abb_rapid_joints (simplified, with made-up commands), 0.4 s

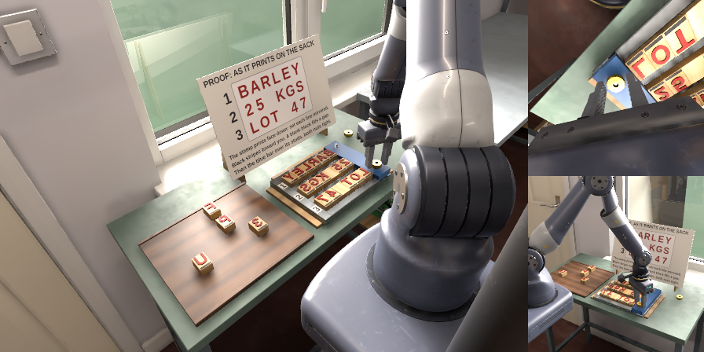R joints 46 51 97 0 32 158, 349 -303 53, 1 0 -100, 42 91 0, 35. Torso joints 507. Base. Camera -56 364 621, 63 -46 -63, -64 -77 -8
MoveAbsJ [46.5,50.5,97.1,0.3,32.0,158.0], v10, fine, tool0;
g_MoveTo 35.3;
Set_torso [507.0];
Set_base [0.0,0.0,0.0];

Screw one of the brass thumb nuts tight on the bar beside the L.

MoveAbsJ [46.4,50.5,97.4,-0.1,31.5,123.3], v10, fine, tool0;
Set_base [0.0,-0.1,0.0];
